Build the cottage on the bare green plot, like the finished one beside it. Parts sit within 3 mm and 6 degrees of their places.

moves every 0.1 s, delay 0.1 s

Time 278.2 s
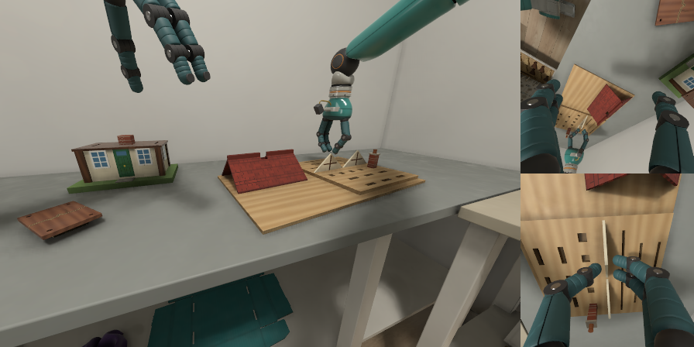C517 R555522389498600503455496589016t500483645i512516647m488516647e590437326 L465485316514597521417500556126t500575645i512426647m488426647e416428241 E454518

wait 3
R500500500
hold
hold
R500505500
R500510500
R500512500499500500500
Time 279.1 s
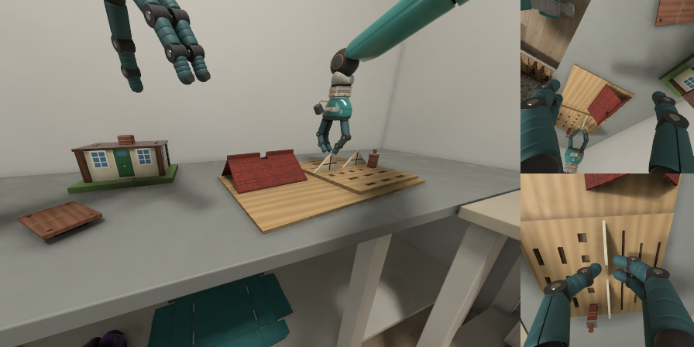C517 R555523389498600503455496589016t500483645i512516647m488516647e590437327 L465485316514597521417500556126t500575645i512426647m488426647e416428241 E454518

R500513500
R500512500
R500510500
R500506500
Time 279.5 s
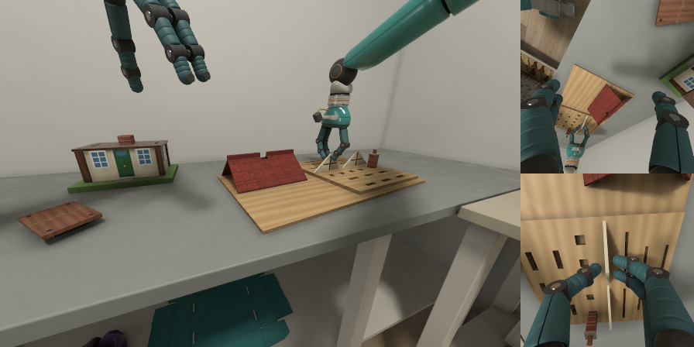C517 R555529389498600502455497589016t500483645i512516647m488516647e589439328 L465485316514597521417500556126t500575645i512426647m488426647e416428241 E454518

hold
hold
Rt500504500i500496500m500496500
Ri500495500m500495500
Rt500504500i500495500m500495500
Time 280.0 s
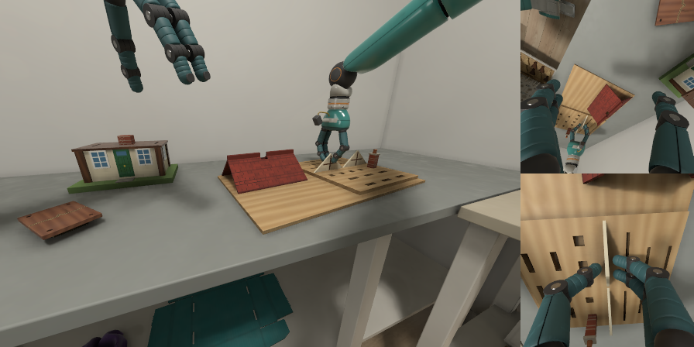C517 R555530389498600502455497589013t500485645i512514647m488514647e589440328 L465485316514597521417500556126t500575645i512426647m488426647e416428241 E454518

Rt500504500i500495500m500495500
Rt500504500i500495500m500495500
Rt500504500i500495500m500495500
Rt500499500i500495500m500495500
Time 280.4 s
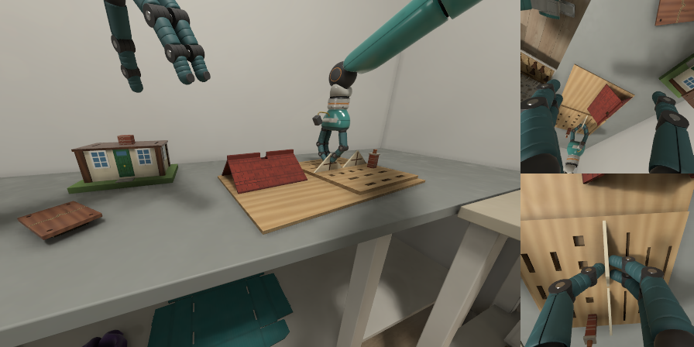C517 R555530389498600502455497589003t500489646i512509647m488509647e589440328 L465485316514597521417500556126t500575645i512426647m488426647e416428241 E454518

Rt500508496i500493497m500494497
Rt500517491i500488493m500488493
Rt500525486i500483491m500484491
Ri500484491
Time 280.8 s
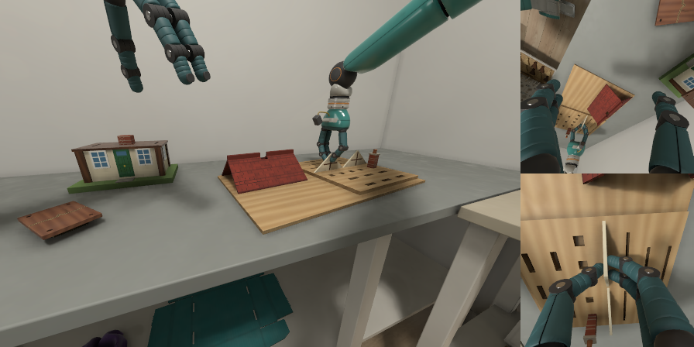C517 R555530389498600502455497589000t500490645i512507646m488507646e589440328 L465485316514597521417500556126t500575645i512426647m488426647e416428241 E454518

Rt500522488m500484492
Ri500483491
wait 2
R500494500
R500487500
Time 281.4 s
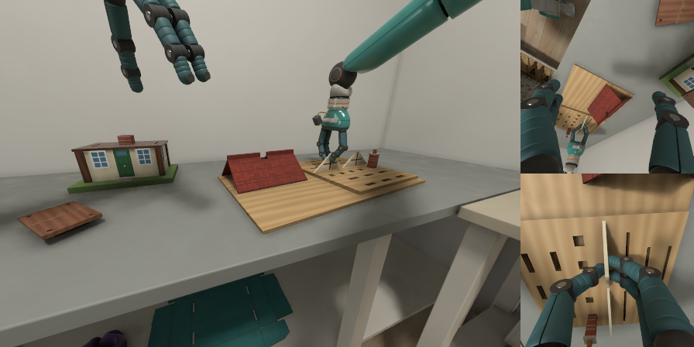C517 R555529389498600502455497589000t500491644i512507646m488507646e589439328 L465485316514597521417500556126t500575645i512426647m488426647e416428241 E454518

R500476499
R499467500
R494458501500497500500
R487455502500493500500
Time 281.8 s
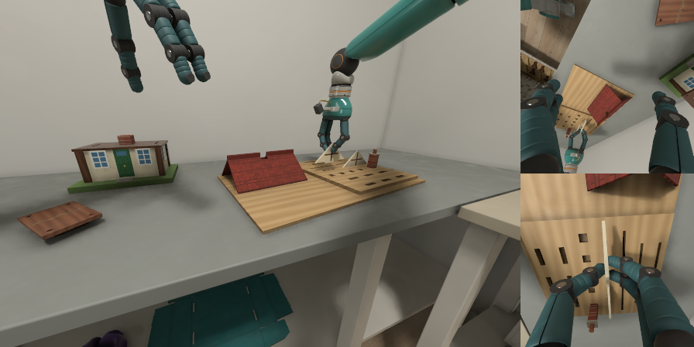C517 R554518389498600502455497589000t500491644i512507646m488507646e590435325 L465485316514597521417500556126t500575645i512426647m488426647e416428241 E454518

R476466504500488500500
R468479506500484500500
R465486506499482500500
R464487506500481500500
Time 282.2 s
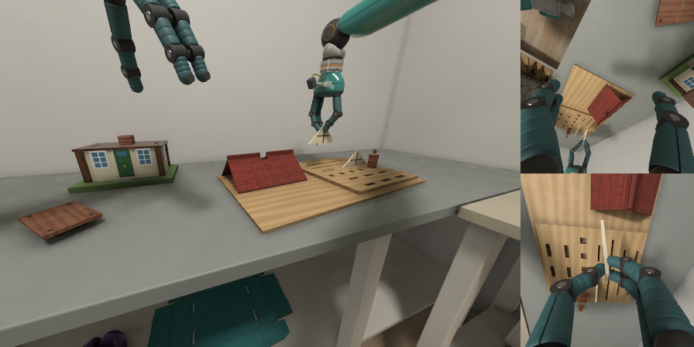C517 R543504391497600502438497578000t500497642i512502644m488503644e587440330 L465485316514597521417500556126t500575645i512426647m488426647e416428241 E454518

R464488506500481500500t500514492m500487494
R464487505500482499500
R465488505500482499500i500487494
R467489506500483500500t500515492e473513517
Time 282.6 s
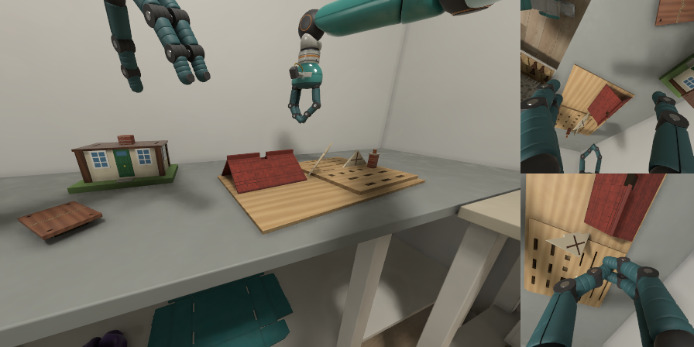C517 R527498393497600501418497557000t500498642i512502644m488502644e578451339 L465485316514597521417500556126t500575645i512426647m488426647e416428241 E454518

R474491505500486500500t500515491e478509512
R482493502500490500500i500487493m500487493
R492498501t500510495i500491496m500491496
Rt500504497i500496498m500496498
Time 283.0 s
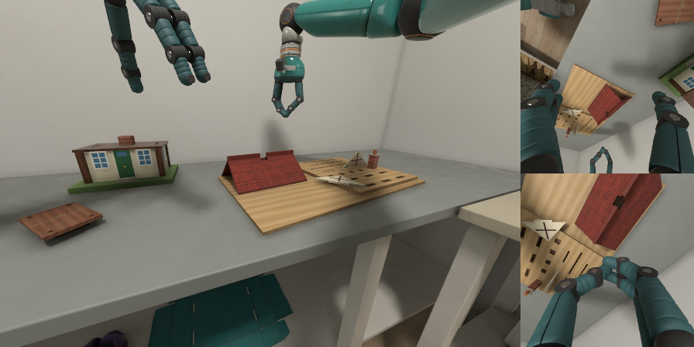C517 R517495394497600500409497541000t500498642i512502644m488502644e571454343 L465485316514597521417500556126t500575645i512426647m488426647e416428241 E454518

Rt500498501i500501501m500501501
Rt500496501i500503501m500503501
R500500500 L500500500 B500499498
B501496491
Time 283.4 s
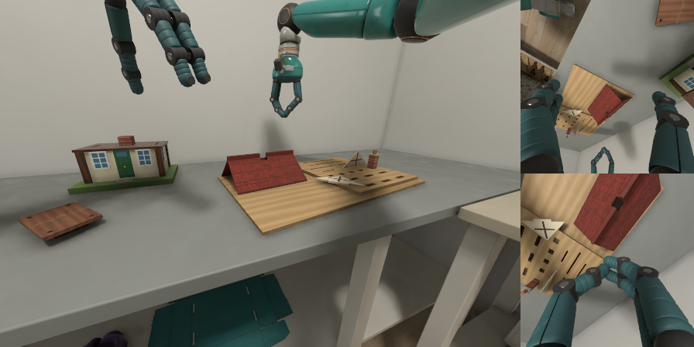C517 R517495394497600500409497541000t500495643i512504645m488504645e571454343 L465485316514597521417500556126t500575645i512426647m488426647e416428241 E454518

B503492480
Rt500501500i500499500m500499500 B505487467
Rt500510495i500491496m500492496 B506482456
Rt500518490i500485492m500485492 B506477446
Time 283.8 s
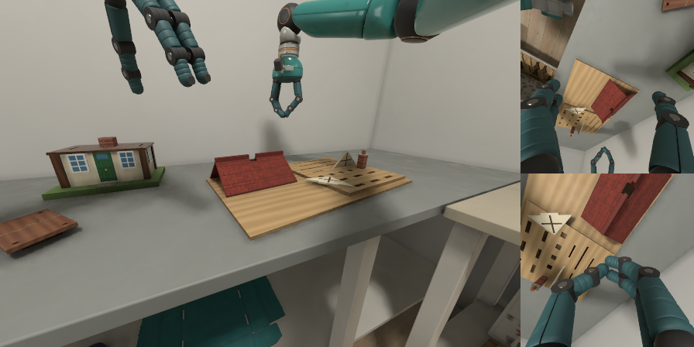C517 R517495394497600501409497541000t500494643i512505646m488505646e574454343 L465485316515597521417500556126t500575645i512426647m488426647e417428244 E454518

Rt500517490i500485492 B507474438
Rt500509495i500492496m500492496 B508471432
Rt500502499i500497499m500497499 B508470428
Rt500496502i500502501m500502501 B508469425
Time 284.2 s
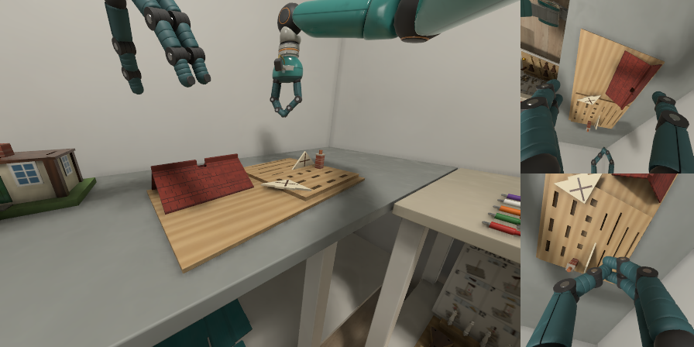C517 R517495394497600500409497541000t500498642i512502644m488502644e575454343 L465486316514597521417500556126t500575645i512426647m488426647e418428245 E454518

Rt500496502i500503502m500503502 B509468424
Ri500502501 B509469426
B508471430
B507473435
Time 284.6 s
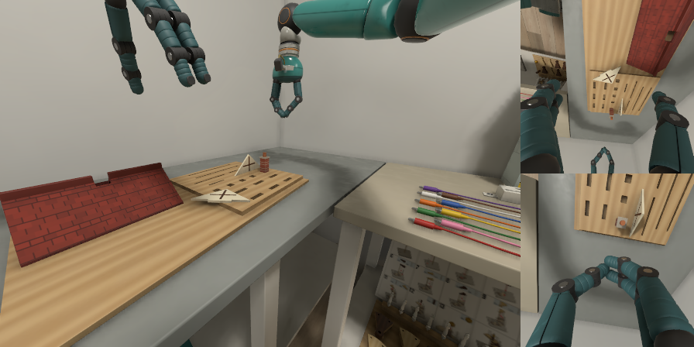C518 R517495394497600500409497541000t500494644i512505646m488505646e575454343 L465486316514597521417500556126t500575645i512426647m488426647e417428245 E454518

Rt500505497i500495497m500495497 B506476442
Rt500514492i500488494m500488494 B506480451
Rt500519488i500484491m500484491 B505484461
Rt500513493i500489495m500489495 B504488472
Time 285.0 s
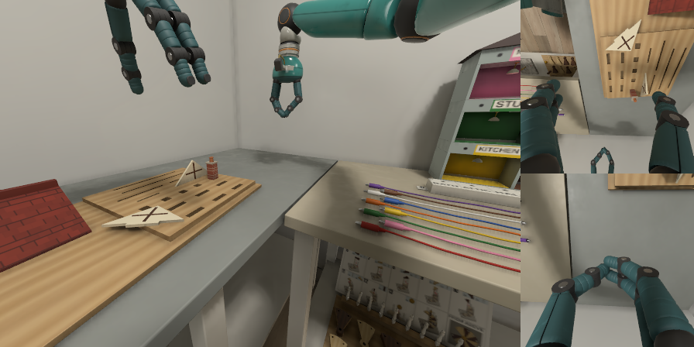C518 R517495394497600500409497541000t500497642i512502645m488502645e572454343 L465486316514597521417500556126t500575645i512426647m488426647e416428243 E454518

Rt500506498i500495498m500495498 B502493484
Rt500499501i500501500m500501500
Rt500496502i500503501m500503501
Rt500496501m500503501
